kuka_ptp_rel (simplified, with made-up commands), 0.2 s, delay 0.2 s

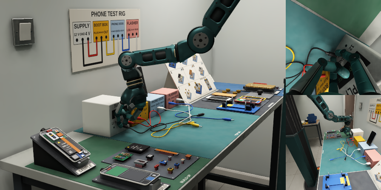R joints -28 24 57 8 -97 26, 476 203 40, 38 2 -93, 93 4 38, 22, tips 0 29 106, 13 7 154, -12 7 154. Torso joints 819. Base. Camera -381 1265 454, 57 -79 -22, -81 -59 -1

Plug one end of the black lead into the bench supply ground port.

PTP_REL {A1 -0.03, A2 -0.10, A3 0.20, A4 0.00, A5 -0.08, A6 0.04}
GRIP(3.1)
SET_thumb({thumb_x 0.0, thumb_y 1.5, thumb_z 1.8})
SET_index({index_x -4.0, index_y -2.5, index_z -3.0})
SET_middle({middle_x 4.0, middle_y -2.0, middle_z -3.0})
